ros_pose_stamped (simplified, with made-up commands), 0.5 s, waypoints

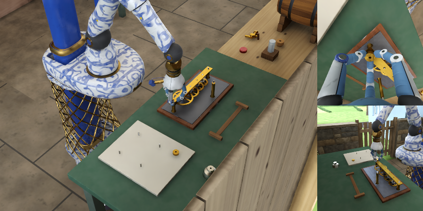R 446 22 907, 0 0 -100, -32 95 0, 19, tips 0 -18 146, 16 10 146, -14 8 146. Base. Camera 1177 -970 2094, -45 55 -70, 79 61 -4
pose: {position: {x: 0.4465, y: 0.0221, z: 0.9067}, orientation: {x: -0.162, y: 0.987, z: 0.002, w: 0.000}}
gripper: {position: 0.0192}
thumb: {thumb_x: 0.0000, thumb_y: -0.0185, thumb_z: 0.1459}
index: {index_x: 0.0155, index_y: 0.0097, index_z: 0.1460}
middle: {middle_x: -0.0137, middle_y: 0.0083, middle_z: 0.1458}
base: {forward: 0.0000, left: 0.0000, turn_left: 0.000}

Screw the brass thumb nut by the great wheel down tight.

pose: {position: {x: 0.4468, y: 0.0227, z: 0.9072}, orientation: {x: 0.375, y: 0.927, z: 0.001, w: 0.001}}
gripper: {position: 0.0037}
thumb: {thumb_x: 0.0000, thumb_y: 0.0065, thumb_z: 0.1309}
index: {index_x: -0.0145, index_y: -0.0093, index_z: 0.1230}
middle: {middle_x: 0.0143, middle_y: -0.0087, middle_z: 0.1238}
base: {forward: 0.0001, left: -0.0002, turn_left: 0.000}
